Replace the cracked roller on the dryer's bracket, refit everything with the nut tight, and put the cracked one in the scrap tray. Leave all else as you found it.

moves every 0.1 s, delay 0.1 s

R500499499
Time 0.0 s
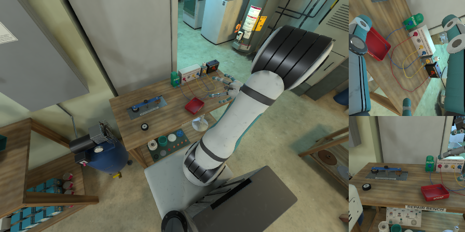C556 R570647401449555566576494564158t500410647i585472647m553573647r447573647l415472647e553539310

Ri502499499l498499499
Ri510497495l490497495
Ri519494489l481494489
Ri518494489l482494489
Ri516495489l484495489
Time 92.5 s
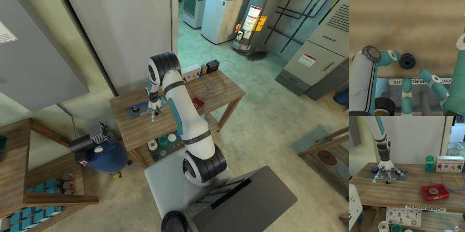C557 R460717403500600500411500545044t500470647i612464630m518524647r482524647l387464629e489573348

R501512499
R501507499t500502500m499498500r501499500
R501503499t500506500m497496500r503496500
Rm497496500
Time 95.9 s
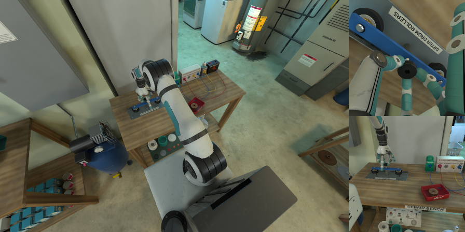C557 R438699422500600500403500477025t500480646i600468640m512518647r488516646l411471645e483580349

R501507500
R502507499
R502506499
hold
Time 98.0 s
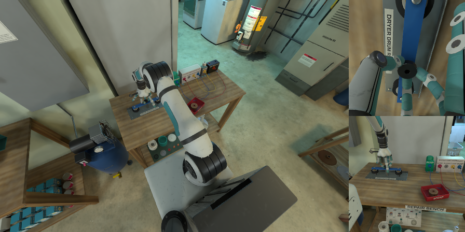C557 R438703422500600500541500591025t500480646i600468640m513517647r489516646l411471645e482584350

R501499500500553500500
R501499500500553500500
R501500500500553500500
R501499500501552500500
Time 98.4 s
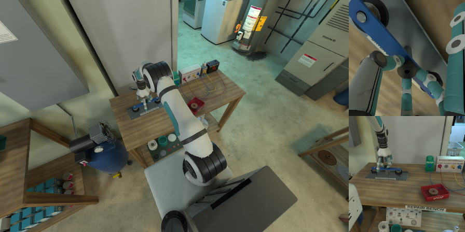C557 R438703422500600500593500536025t500480647i600468640m513517647r488516646l411471645e482583350

R501499500501552500500
R502499500500553500500
R502499500500552500500t500512494m493489494r506492495
R502500500500546500500t500504499m498497499r502498499
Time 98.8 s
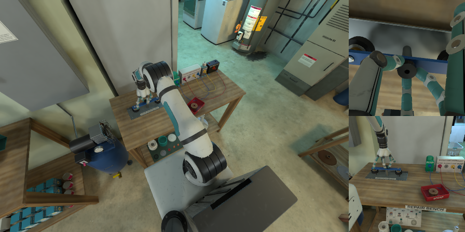C557 R438703422500600500592500461025t500480647i600468640m513517647r488516646l411471645e482583350

R502499500500537500500t500499500m501500500r500501500
R502499500500521500500m501500500
R502500500500508500500t500500499m501501499r500501499
Rt500500499
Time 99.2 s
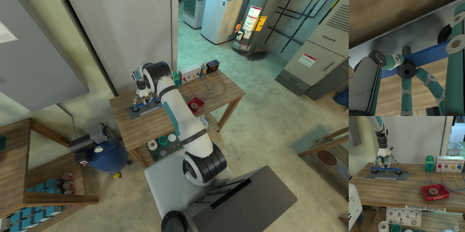C557 R438703422500600500566500425029t500478647i600468640m514519647r487517647l411471645e482583350

Rt500497500m502503500r498503500
Rt500495500m503503500r498504500
Rm502502500r498503500
R501499499500496500500t500498500i504499497l492497496
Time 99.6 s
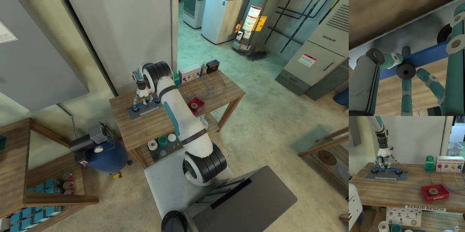C557 R438704422500600500566500425035t500474647i600468640m515521647r485520646l411471645e482584350

R501499499500482500500i508497493l485495491
R501499499500468501500l484495490
R501498500500456501500i506498495l486496490
R501498500500450500500i506498496l490497492
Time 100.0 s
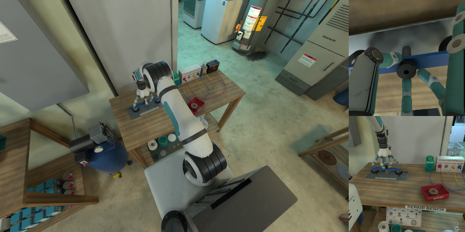C557 R438704422500600500587500450037t500473647i603466637m516521647r485521646l397466637e482583350

R501499500500447500500l493498494
R501499499500446500500i508498493
R501499499500446501500l497499498
R501499499500447501500
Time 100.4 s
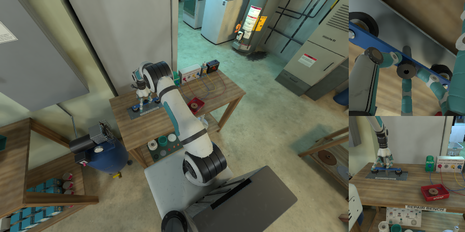C557 R438703422500600500597500525037t500473647i610464632m516521647r485521646l389464630e482584350

R502499500500447500500i502499498
R502498500500447500500
R501499499500446500500
R501499499500446500500
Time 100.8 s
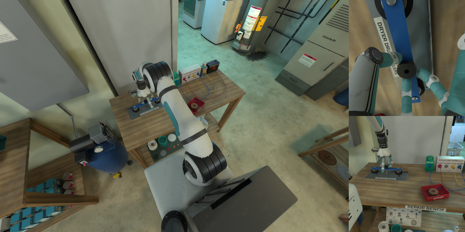C557 R438703422500600500551500586037t500473647i613463629m516521647r485521646l387464629e482583350

R501499500500447500500
R501498500500447500500
R502499499500447501500
R502499499500446501500
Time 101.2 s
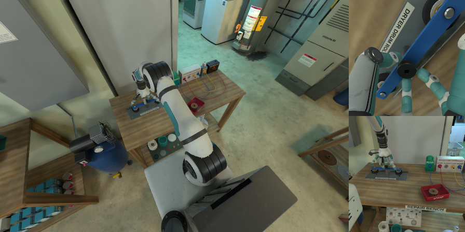C557 R438703422500600500475500597037t500473647i613463629m516521647r485521646l387464629e482583350

R502499500500446500500
R501498500500447500500
R501499499500447500500
R501499499500447500500
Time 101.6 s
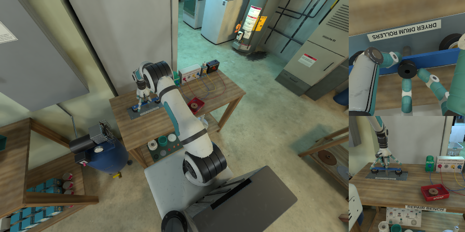C557 R438703422500600500414500551037t500473647i613463629m516521647r484521646l387464629e482583350

R501499499500446500500
R501499500500446500500
R501499500500447500500
R501499500500447500500
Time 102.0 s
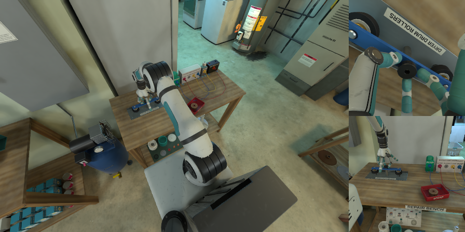C557 R438703422500600500403500474037t500473647i613463629m516521647r484521646l387464629e482583350

R501498499500446501500
R502498499500446501500
R502499500501447500500
R502499500501447500500
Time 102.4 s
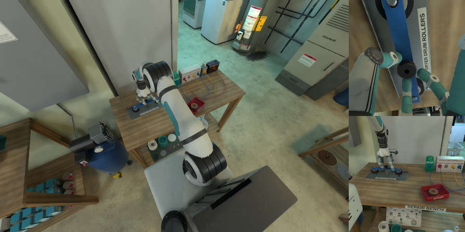C557 R438703422500600500450500413037t500473647i613463629m516521647r484521646l387464629e482583350

R501499499500447500500
R501499499500452500500
R501499499500459500500t500502500m499500500
R501498499500474500500t500505500m497497500r502497501
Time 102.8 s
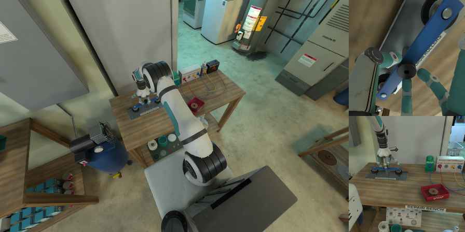C557 R438703422500600500520500402037t500473647i613463629m516521647r484521646l387464629e482583350

R501498500500489500500t500505500m497496500
Rt500505500m497496500r503497500
R502499500500502501500t500505500m497496500r504495500
R502499499500514501500t500501500m497496500r501499500
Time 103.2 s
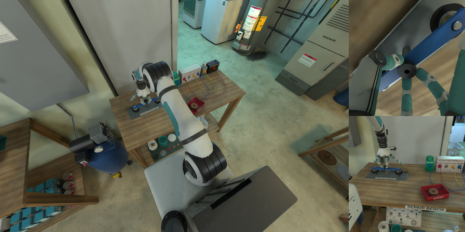C557 R438703422500600500536500407029t500478647i613463629m513518647r486519647l387464629e482583350

R502499499500528500500t500505497i499500501m497496498r503496497
R501500499500541500500t500512493i496501504m494492495r506491494l503501503
R501500500500549500500t500518489i494502505m491489491r509486491l506502506
R501499500500553500500i494502506m491489492l507502506
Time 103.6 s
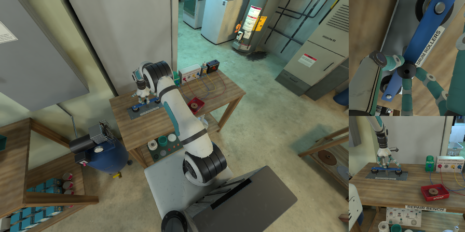C557 R438703422500600500491500400026t500480646i611464631m513516647r487518646l388464630e482583350

R501499500500554500500t500516491i494502505l507502506
R501498499500553500500i494502505l506502505
R501498499500553500500i494502505l506502505
R501498500500553500500i494502504m490489493
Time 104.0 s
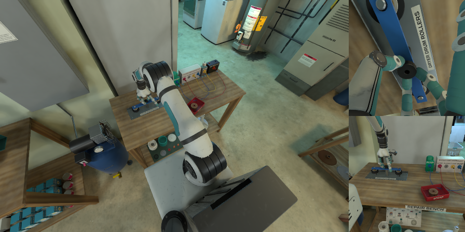C557 R438703422500600500424500435025t500481646i604466637m513516646r488518646l396466637e482583350

R501498500500554500500
R501498500500554500500
R501499500500553500500i496501502m490489492
R501499500500553500500i495502503
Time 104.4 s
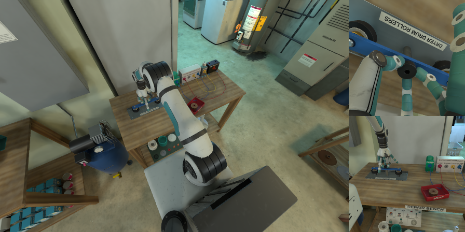C557 R438703422500600500400500509025t500480646i598468640m513516646r488518646l399467640e482583350

R501498500500554500500
R502498500500554500500i495502502
R502498500501553500500
R502498500501553500500
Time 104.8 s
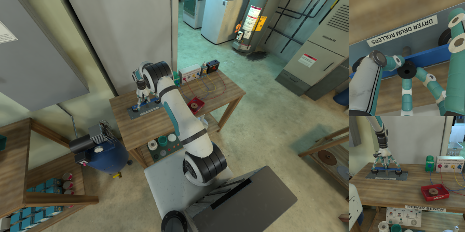C557 R438703422500600500436500577025t500480646i592470644m513516646r488517646l400467640e482584350

R501498500500554500500i497501501m489490492
R501499500500554500500
R502499500500553500500
R502498500500553501500
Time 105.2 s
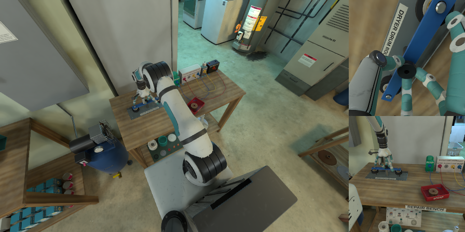C557 R438704422500600500509500600025t500480646i589471645m512516646r487517646l400467640e482584350

R502498500500554501500
R502498500500554500500
R502499500500553500500
R502499499500553500500
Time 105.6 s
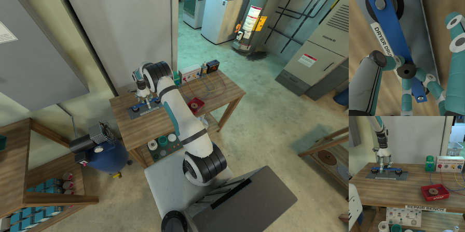C557 R438704422500600500577500564025t500480646i589471645m512516646r487517646l400467640e482583350

R502498499500553500500
R502499499500554500500
R502499499500554500500
R502498499500553500500
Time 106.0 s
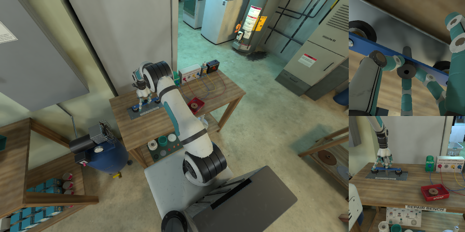C557 R438704422499600500600500491025t500480646i589471645m512516646r487517646l400467640e482583350

R502498499500550499500t500508496m495495497r505494497
R502499499500544499500t500501500m500499500r500499500
R501499499500531500500t500499500m500501500r500501500
R501499500500515500500m500501500r499501500
